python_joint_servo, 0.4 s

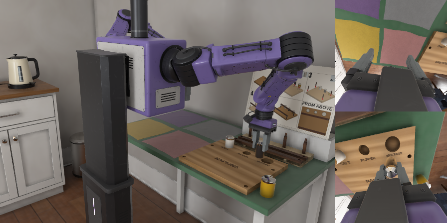R joints 121 61 30 117 -73 -65 65, 418 -310 97, 0 -1 -100, 2 -100 1, 33. L joints 132 40 41 122 -51 -70 82, 418 171 212, 0 0 -100, 1 -100 0, 94. Torso joints 825. Base. Camera -561 -871 567, 62 72 -29, 76 -65 1
right.servo_j([2.115, 1.066, 0.521, 2.040, -1.276, -1.133, 1.132])
right.gripper.move(0.033)
left.servo_j([2.312, 0.698, 0.708, 2.130, -0.894, -1.215, 1.435])
left.gripper.move(0.094)
torso.move(0.825)
base.move(0.000, 0.000, 0.000)

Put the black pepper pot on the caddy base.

right.servo_j([1.995, 0.812, 0.650, 1.934, -1.193, -1.069, 1.224])
right.gripper.move(0.029)
left.servo_j([2.317, 0.701, 0.709, 2.131, -0.888, -1.220, 1.434])
torso.move(0.824)
